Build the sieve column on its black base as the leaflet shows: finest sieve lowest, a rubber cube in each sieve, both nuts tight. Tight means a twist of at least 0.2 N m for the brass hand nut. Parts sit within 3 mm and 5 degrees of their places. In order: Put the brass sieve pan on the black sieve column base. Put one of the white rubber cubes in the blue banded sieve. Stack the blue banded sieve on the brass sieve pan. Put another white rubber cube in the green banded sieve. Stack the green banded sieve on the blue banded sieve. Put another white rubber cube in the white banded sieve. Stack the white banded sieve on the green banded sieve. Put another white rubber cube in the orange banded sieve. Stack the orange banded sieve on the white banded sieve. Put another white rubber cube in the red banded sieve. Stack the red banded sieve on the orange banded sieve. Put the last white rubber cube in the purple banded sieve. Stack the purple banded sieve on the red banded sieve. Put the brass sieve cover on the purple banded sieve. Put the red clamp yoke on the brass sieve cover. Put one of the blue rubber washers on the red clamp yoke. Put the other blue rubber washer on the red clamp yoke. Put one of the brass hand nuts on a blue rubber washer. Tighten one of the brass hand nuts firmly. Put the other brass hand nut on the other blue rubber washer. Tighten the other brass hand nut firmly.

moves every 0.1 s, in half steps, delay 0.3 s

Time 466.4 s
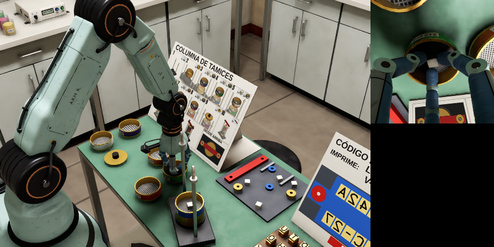C536 R484726493500600500508500600019t500481647i514508646m485508646e454586463

R500488500m496502500
R500478500t500498500m498501500
R500474500i501500500
R500476500t500494500i505503500m496503500
R500484500t500483500i515509500m485509500
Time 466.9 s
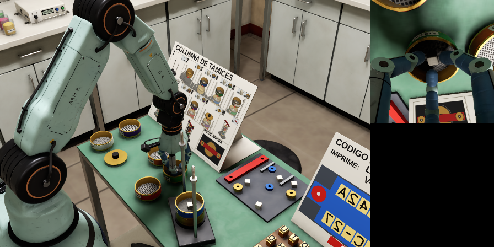C536 R484723493500600500508500600025t500479647i518510646m482510646e453584462

Rt500476500i524514500m476514500
Rt500475499i523513500m477513500
hold
Rt500492500
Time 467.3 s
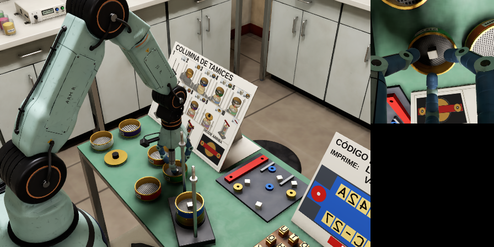C536 R484720493500600500508500600047t500468647i527515647m473515647e451582460

hold
Rm499501500
hold
hold
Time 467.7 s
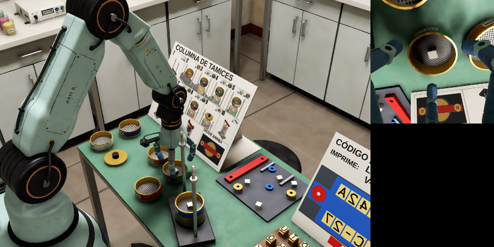C536 R484720493500600500508500600089t500447647i546526647m454526647e451582460

R500504500500490500500
R500510500500478500500
R501514501500470500500
R501518501500468500500
R500526500500478500500
R499528501500490500500
